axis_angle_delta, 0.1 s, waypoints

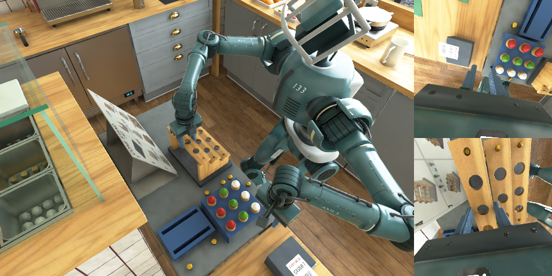R 501 0 159, 1 1 -100, -91 -41 -1, 45. L 328 390 217, 1 0 -100, 41 -91 0, 29. Base. Camera 574 653 966, -14 -62 -77, -97 24 -1

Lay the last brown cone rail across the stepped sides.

right position: 0.0 0.0 -1.4; rotation: -0.55 0.83 -0.10 0.5; gripper: 3.5
left position: -0.1 0.1 0.1; rotation: -0.01 1.00 0.00 0.5
base: 0.0 0.0 0.0
